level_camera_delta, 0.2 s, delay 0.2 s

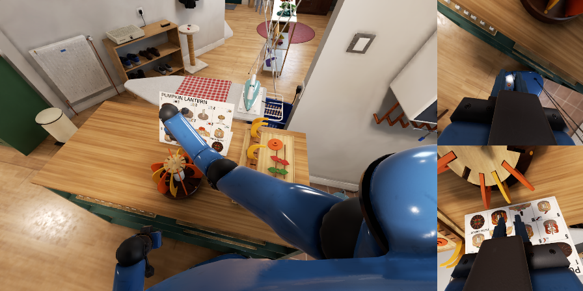R -182 694 561, 1 97 25, -97 -5 26, 22. L -252 792 153, -5 93 37, 99 0 13, 22. Base. Camera 1740, 0 80 60, 100 0 0

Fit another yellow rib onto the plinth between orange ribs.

R544477510497574517500 L500500500 B500500500
